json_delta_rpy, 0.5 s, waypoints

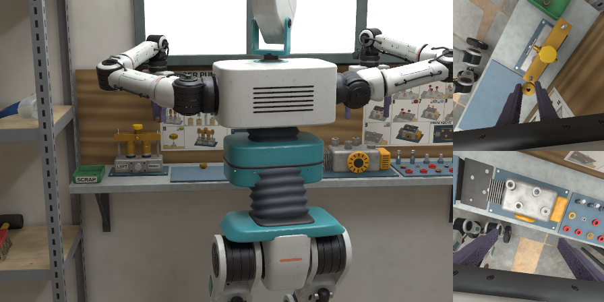R 311 -401 221, 0 0 -100, 0 -100 0, 128. L 525 286 199, 0 -1 -100, 85 53 0, 27. Base. Camera -1679 457 631, 95 -18 -25, -19 -98 -1

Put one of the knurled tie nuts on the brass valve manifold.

{"right": {"position": {"x": 0.0, "y": -0.2, "z": -0.2}, "rotation": {"roll": -0.1, "pitch": 0.0, "yaw": 0.0}}, "left": {"position": {"x": 1.6, "y": 10.3, "z": -8.0}, "rotation": {"roll": 0.5, "pitch": -0.1, "yaw": 2.2}, "grip": 0.00}, "base": {"forward": 0.3, "left": 0.0, "turn_left": 0.0}}
